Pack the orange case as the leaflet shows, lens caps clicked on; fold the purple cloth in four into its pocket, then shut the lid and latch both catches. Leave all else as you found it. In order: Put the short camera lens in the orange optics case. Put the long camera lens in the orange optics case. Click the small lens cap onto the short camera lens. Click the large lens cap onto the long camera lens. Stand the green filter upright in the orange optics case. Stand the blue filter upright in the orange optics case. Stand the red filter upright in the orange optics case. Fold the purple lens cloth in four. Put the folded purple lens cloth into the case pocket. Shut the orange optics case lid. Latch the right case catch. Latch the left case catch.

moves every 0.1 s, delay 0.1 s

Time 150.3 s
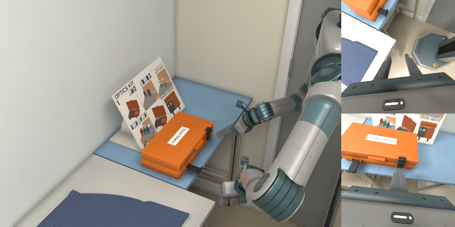C535 R555813647438571534548500588000e661777678 L555806539485589543598509516050e566696441

R478512429e469512437
R475513430e467508437
R476514431e468505438
R476515433e468501441
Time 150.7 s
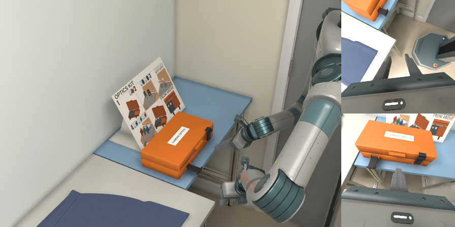C535 R550817626438570535549499587000e653782659 L555806538485589544598509517050e566696441

R477518438e470499446
R478523447e472496454
R481530466e479496469
R484533484e484497484
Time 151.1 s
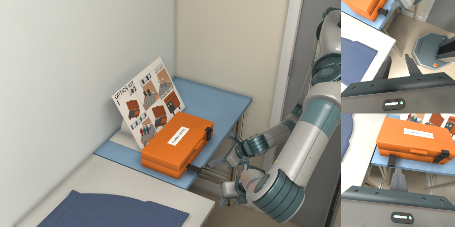C535 R542822606438570535549499587000e644782642 L555806538485589543598509517050e566696441

R486527500e488498496
R487517506e489498501
R487508509499500500500e489498503
R487501508
